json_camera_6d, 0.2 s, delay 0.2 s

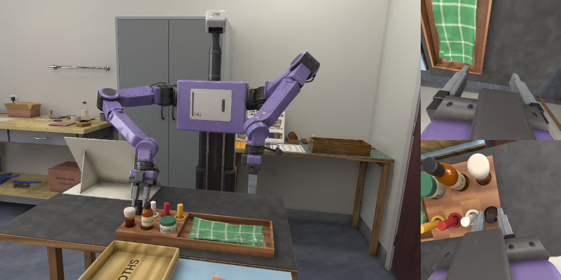R -264 237 1103, -9 97 -21, -99 -6 15, 29. L 156 168 1093, -3 98 21, 16 -20 97, 94. Base. Camera 533, 3 -98 -20
{"right": {"position": [-0.264, 0.237, 1.103], "rotation": [-0.136, -0.224, -0.965, -0.987, -0.058, 0.153], "gripper": 0.029}, "left": {"position": [0.156, 0.168, 1.093], "rotation": [-0.987, -0.064, 0.150, 0.160, -0.201, 0.966], "gripper": 0.094}, "base": [0.000, 0.000, 0.000]}

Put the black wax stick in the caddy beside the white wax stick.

{"right": {"position": [-0.262, 0.183, 1.097], "rotation": [-0.136, -0.224, -0.965, -0.987, -0.058, 0.153], "gripper": 0.034}, "left": {"position": [0.157, 0.167, 1.093], "rotation": [-0.987, -0.064, 0.150, 0.160, -0.201, 0.966], "gripper": 0.094}, "base": [0.000, 0.000, 0.000]}
